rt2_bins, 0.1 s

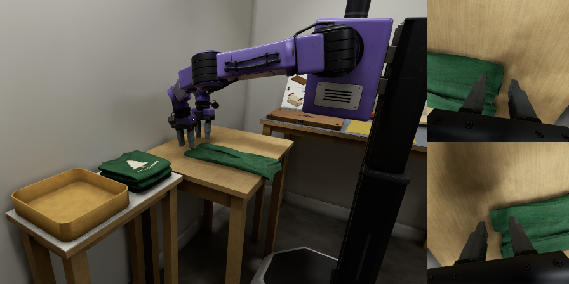R 577 -38 770, -9 10 -99, -100 0 9, 38. L 577 88 770, -9 -11 -99, 100 0 -9, 38. Base. Camera -11 920 1149, 46 -82 -34, -87 -50 4

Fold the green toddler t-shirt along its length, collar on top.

0 129 128 126 128 128 128 152 128 128 126 128 128 128 152 128 128 128
